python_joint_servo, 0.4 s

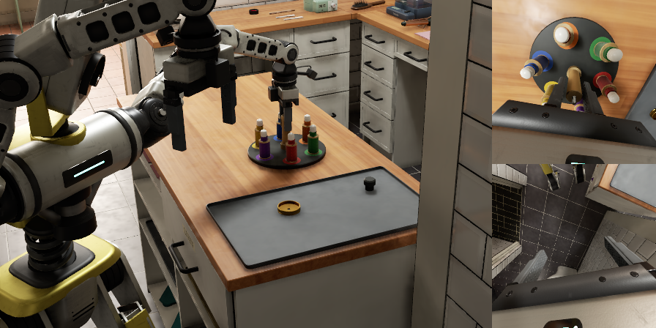R joints 152 -6 -131 51 -18 105 -137, 404 5 432, 0 0 -100, 0 100 0, 110. L joints 35 118 -92 54 144 -68 154, 36 762 91, 0 0 -100, 76 -65 0, 32. Torso joints 388. Base. Camera 1071 -747 848, -56 71 -43, 80 60 -5
right.servo_j([2.658, -0.107, -2.282, 0.889, -0.306, 1.837, -2.399])
right.gripper.move(0.110)
left.servo_j([0.607, 2.057, -1.602, 0.937, 2.510, -1.192, 2.681])
left.gripper.move(0.032)
torso.move(0.388)
base.move(0.000, 0.000, 0.000)

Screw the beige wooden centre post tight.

left.servo_j([0.725, 2.060, -1.593, 0.942, 2.378, -1.225, 2.028])
left.gripper.move(0.014)
